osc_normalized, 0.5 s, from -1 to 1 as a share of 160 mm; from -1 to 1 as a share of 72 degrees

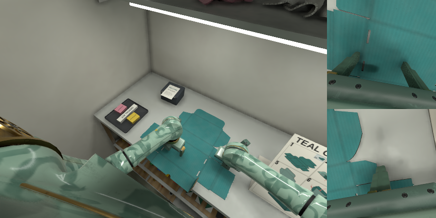R 459 -88 865, 34 -5 -94, -13 -99 0, 0. L 388 163 865, 9 -1 -100, -11 -99 0, 99. Base. Camera 85 38 1550, 56 32 -76, 50 -87 0

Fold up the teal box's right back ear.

[0.006, 0.014, 0.131, 0.217, -0.028, -0.005, 0.99, 0.000, 0.000, 0.000, 0.000, 0.000, 0.000, -0.81, 0.000, 0.000, 0.000]
